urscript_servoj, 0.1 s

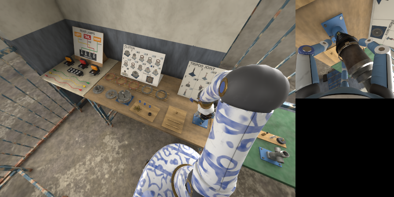R joints -25 23 -19 127 -43 22 97, 485 -28 942, 29 -33 -90, 58 -68 44, 78, tips 0 -45 147, 41 23 147, -42 23 147. Torso joints 568. Base. Camera 7 181 1583, 54 25 -81, 42 -91 0
servoj([-0.4412, 0.4018, -0.3244, 2.2198, -0.7442, 0.3836, 1.6967])
rq_move(115)
set_thumb([0.000, -0.045, 0.147])
set_index([0.041, 0.023, 0.147])
set_middle([-0.042, 0.023, 0.147])
set_torso([0.568])
set_base([0.000, 0.000, 0.0000])

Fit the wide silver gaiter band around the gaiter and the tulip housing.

servoj([-0.4545, 0.4256, -0.3401, 2.2233, -0.7596, 0.3581, 1.7215])
rq_move(142)
set_thumb([0.000, -0.046, 0.147])
set_index([0.007, 0.018, 0.139])
set_middle([-0.008, 0.018, 0.138])
set_base([0.000, 0.000, 0.0001])
